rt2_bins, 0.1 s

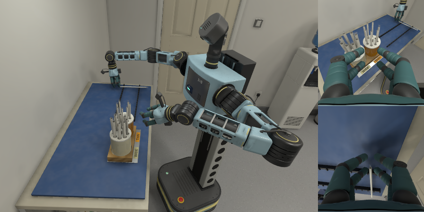R 418 -562 42, -12 15 -98, -34 -93 -10, 12, tips 19 -14 131, 19 14 131, -19 14 131, -19 -14 131. L 423 106 263, 38 -76 -53, -89 -45 0, 27, tips 19 21 131, 19 -22 131, -19 -22 131, -19 22 131. Base. Camera 668 727 795, -35 -73 -58, -92 39 7

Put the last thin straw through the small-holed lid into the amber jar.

0 128 128 126 128 128 128 227 128 128 128 128 128 128 128 128 128 128 128 128 128 128 128 128 128 128 194 128 128 128 128 128 128 128 128 128 128 128 128 128 128 128
